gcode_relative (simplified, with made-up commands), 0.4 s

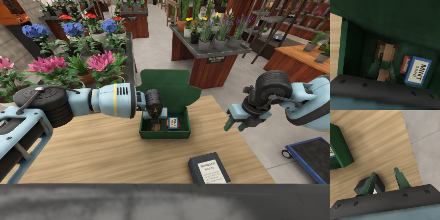R 407 -283 155, 0 1 -100, 0 -100 -1, 50. L 519 47 31, 19 1 -98, 0 -100 -1, 30. Base. Head 0 50. Camera 171 0 549, 64 0 -77, 0 -100 0

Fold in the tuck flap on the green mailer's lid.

T1 G91 G1 X76.1 Y19.6 Z17.1 A16.7 B-0.3 C0.0 S4.1
T2 G91 G1 X0.2 Y-0.2 Z43.7 A0.0 B0.0 C0.0 S35.1
